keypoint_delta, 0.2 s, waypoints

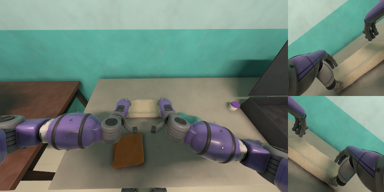R 94 471 307, -1 92 40, -6 -40 92, 52, tips 15 13 124, 21 80 125, 4 80 125, -13 80 122. L -91 471 304, 1 92 40, -6 40 -92, 51, tips 15 -14 124, 21 -80 125, 4 -80 125, -12 -80 122. Base. Head 0 49. Camera 520, 0 75 66, 100 0 0

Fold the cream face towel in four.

R503492522504502482482508490t500499500i500500500m500500500r500500500 L498491511495502481515507491t500501500m500500500r500500500 B500500500
